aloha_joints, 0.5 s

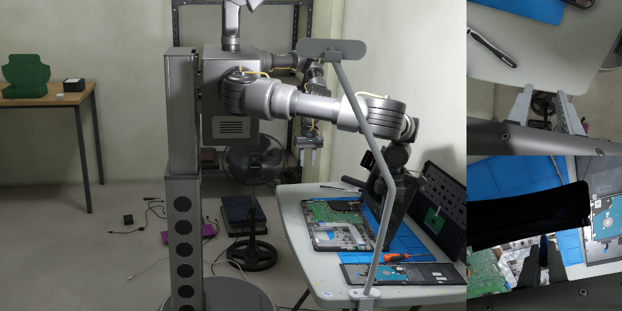R joints 88 31 -109 91 -71 1 152, 527 -251 126, -5 0 -100, -3 -100 0, 11. L joints 89 30 -119 128 -66 -18 97, 372 216 115, 0 0 -100, -100 -5 0, 33. Torso joints 730. Base. Camera -1 -1473 803, 4 93 -36, 100 -4 1
[1.559, 0.522, -2.081, 2.227, -1.154, -0.313, 1.690, 0.30, 1.534, 0.532, -1.904, 1.586, -1.245, 0.012, 2.651, 0.10, 0.730, 0.000, 0.000, 0.000]

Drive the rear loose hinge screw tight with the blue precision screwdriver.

[1.559, 0.523, -2.081, 2.230, -1.155, -0.314, 1.691, 0.30, 1.554, 0.537, -1.913, 1.620, -1.249, 0.005, 2.535, 0.00, 0.730, 0.000, 0.000, 0.000]
